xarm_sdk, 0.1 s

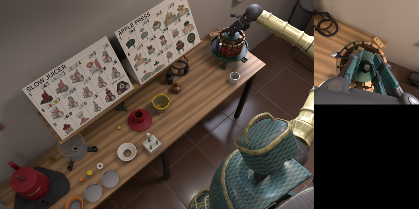R 826 -530 1008, 45 8 -89, 24 -97 4, 31. Base. Camera -47 446 2323, 45 -22 -87, -52 -85 -5
arm.set_servo_cartesian([826.3, -530.5, 1008.4, 177.7, -26.9, 15.1])
arm.set_gripper_position(239)
base.move(0.0, 0.0, 0.0)

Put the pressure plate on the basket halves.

arm.set_servo_cartesian([826.7, -529.9, 1007.7, 177.9, -26.8, 15.0])
arm.set_gripper_position(346)
